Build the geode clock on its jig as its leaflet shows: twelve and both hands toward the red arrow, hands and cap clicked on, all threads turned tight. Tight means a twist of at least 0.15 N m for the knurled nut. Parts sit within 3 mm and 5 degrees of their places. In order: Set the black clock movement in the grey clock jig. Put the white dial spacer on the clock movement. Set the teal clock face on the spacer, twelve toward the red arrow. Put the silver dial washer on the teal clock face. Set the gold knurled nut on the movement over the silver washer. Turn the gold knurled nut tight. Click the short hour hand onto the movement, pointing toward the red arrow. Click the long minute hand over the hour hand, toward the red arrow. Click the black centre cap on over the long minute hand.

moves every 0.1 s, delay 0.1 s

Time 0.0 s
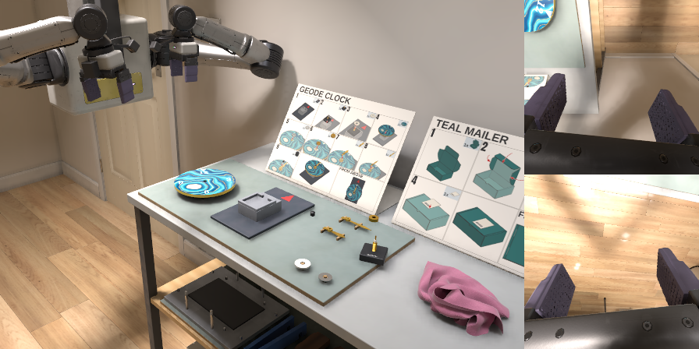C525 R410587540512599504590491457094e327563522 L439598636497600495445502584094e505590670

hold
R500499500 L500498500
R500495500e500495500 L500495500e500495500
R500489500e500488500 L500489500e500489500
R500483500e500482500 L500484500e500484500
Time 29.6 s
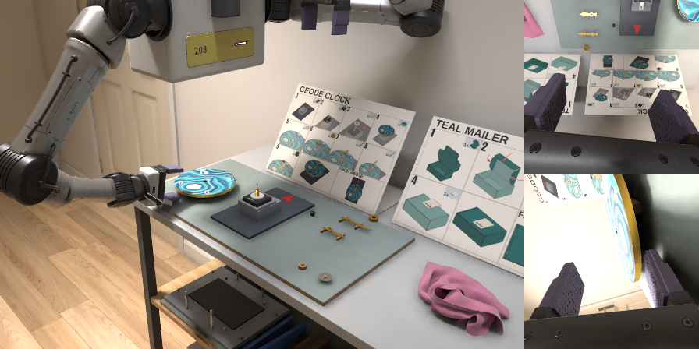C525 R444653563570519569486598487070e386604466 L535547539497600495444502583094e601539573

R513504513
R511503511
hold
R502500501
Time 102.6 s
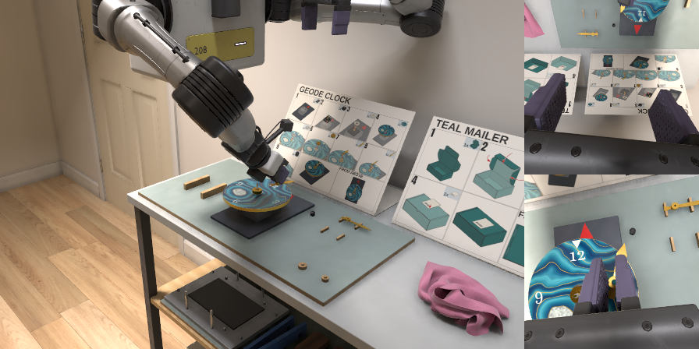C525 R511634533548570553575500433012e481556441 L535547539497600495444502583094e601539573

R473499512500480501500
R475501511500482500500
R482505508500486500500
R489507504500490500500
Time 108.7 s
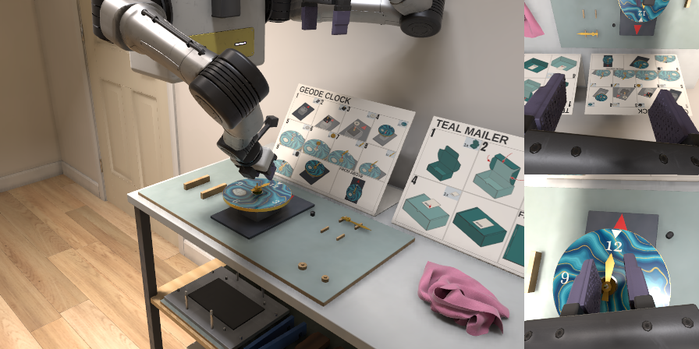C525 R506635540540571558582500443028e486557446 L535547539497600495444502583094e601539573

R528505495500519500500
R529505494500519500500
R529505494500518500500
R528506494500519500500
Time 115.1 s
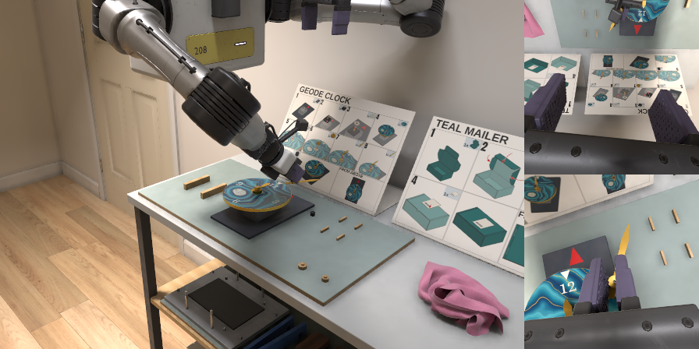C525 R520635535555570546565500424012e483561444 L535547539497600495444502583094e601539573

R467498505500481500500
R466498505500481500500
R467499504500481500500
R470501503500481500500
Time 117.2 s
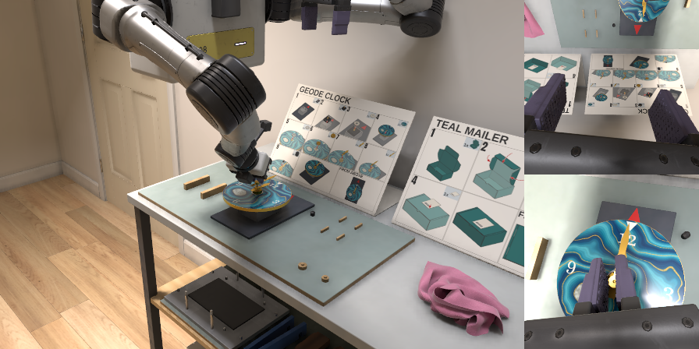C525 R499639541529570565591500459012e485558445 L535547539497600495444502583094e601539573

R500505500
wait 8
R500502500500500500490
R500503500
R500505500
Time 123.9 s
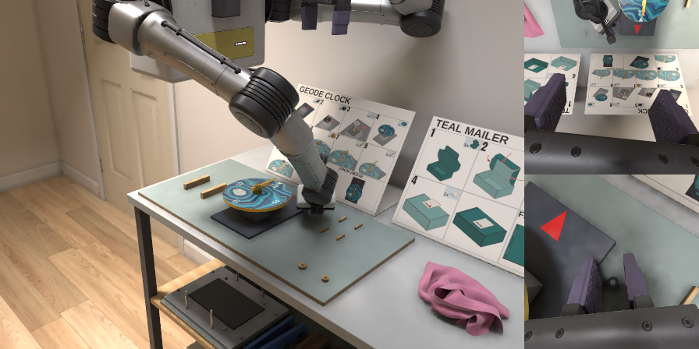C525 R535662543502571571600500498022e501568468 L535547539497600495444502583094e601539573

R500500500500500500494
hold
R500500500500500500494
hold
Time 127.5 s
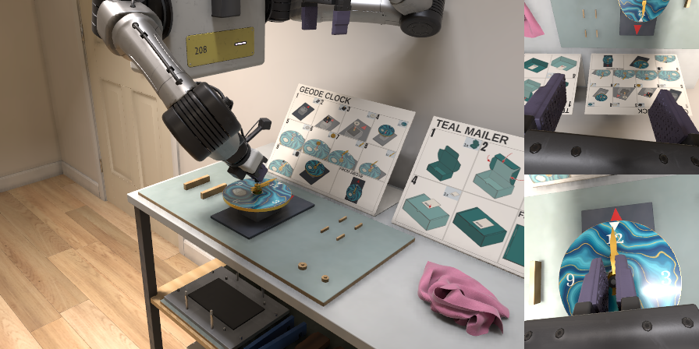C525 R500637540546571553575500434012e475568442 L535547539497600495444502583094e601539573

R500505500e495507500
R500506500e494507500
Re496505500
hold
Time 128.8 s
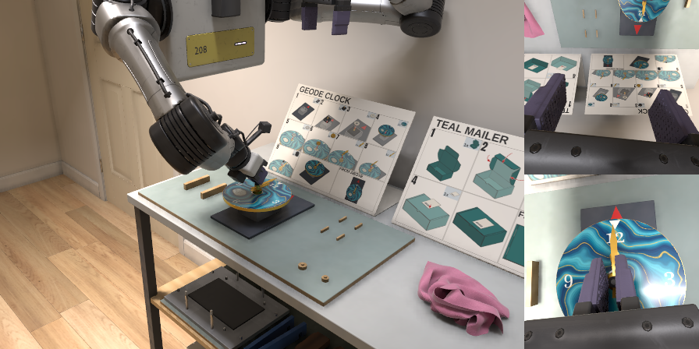C525 R500639540546571554576500434012e470574441 L535547539497600495444502583094e601539573

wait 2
R500503500
R500501500
R500500500
R500499500
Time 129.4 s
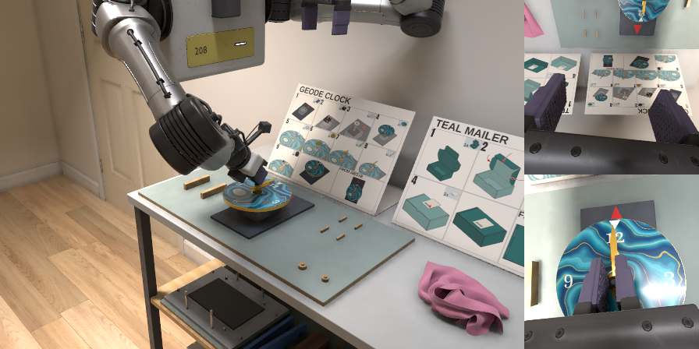C525 R500639540546571553575500434012e470574441 L535547539497600495444502583094e601539573

hold
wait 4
R500499500500500500511
hold
hold
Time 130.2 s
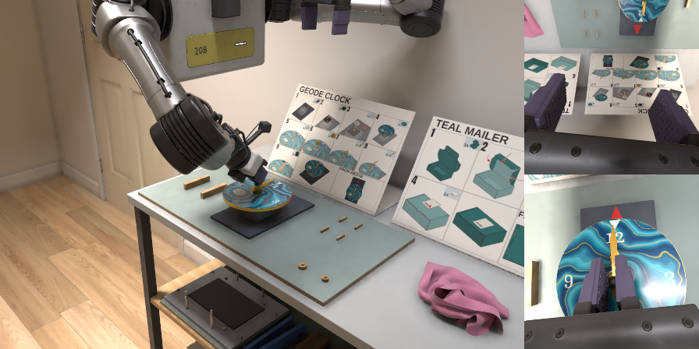C525 R500639541546571553575500434012e470574441 L535547539497600495444502583094e601539573

hold
R500499499
hold
hold
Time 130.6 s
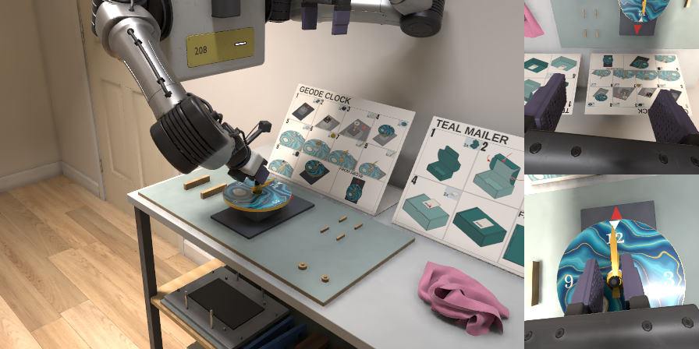C525 R500638540546571553575500434023e470573441 L535547539497600495444502583094e601539573

hold
R500494500500500500505
R500485498500500500540
R500477490500500500540
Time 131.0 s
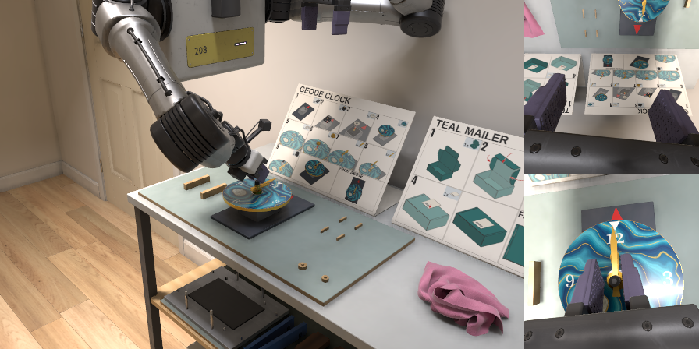C525 R500635540546571553575500434023e471571440 L535547539497600495444502583094e601539573

R500474480500500500540
R499479467500500500540
R499485458500500500540
R499488454500500500540
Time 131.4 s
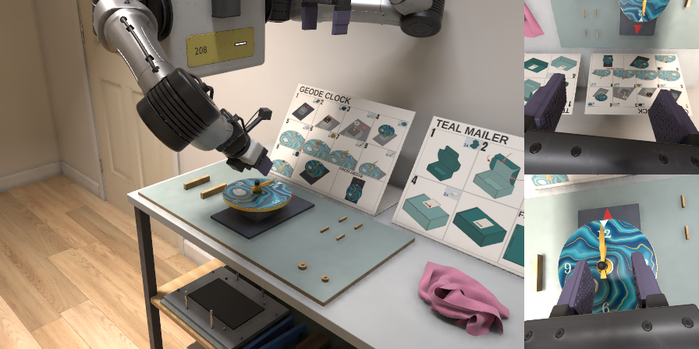C525 R500627527546571553575500434052e464556431 L535547539497600495444502583094e601539573

R500488455500500500540
R499490458500500500533
R499492464
R500494474
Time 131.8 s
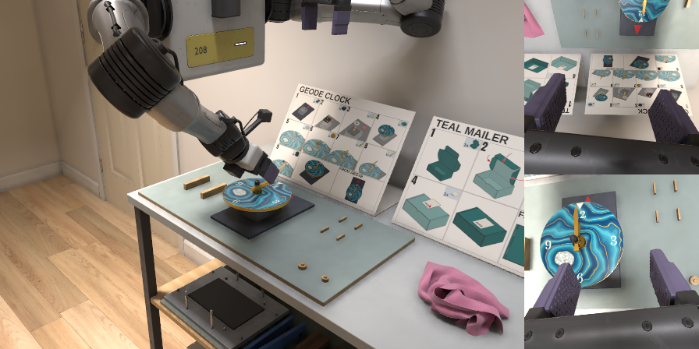C525 R499622510547571553575500434088e452541424 L535547539497600495444502583094e601539573

R500496483
R500498492
hold
hold
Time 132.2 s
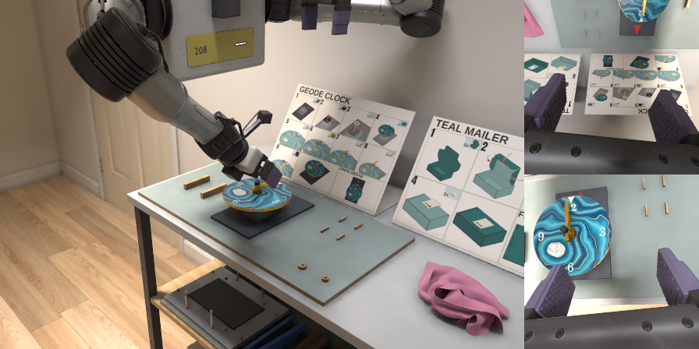C525 R499621505546571553575500434094e449537423 L535547539497600495444502583094e601539573

hold
hold
hold
hold
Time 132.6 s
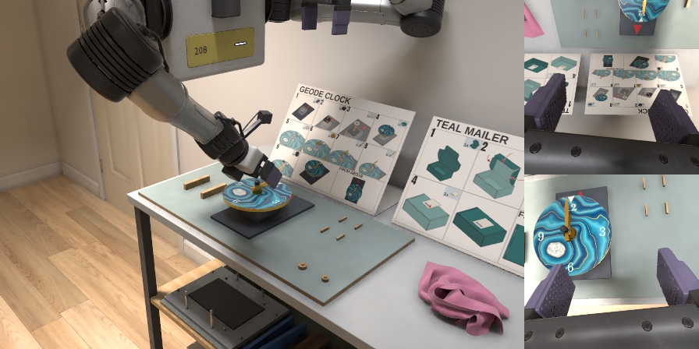C525 R499621505546571553575500434094e449537423 L535547539497600495444502583094e601539573

hold
hold
hold
hold
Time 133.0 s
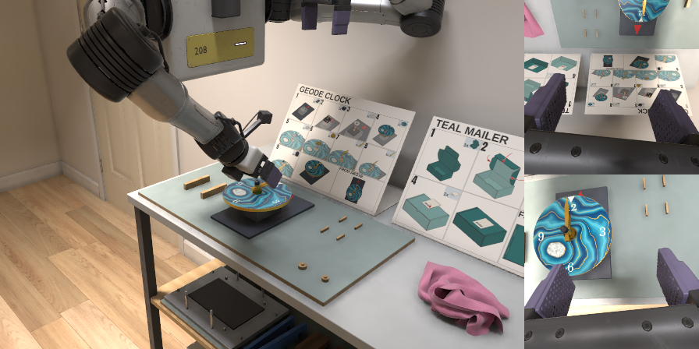C525 R499621505546571553575500434094e449537423 L535547539497600495444502583094e601539573

done
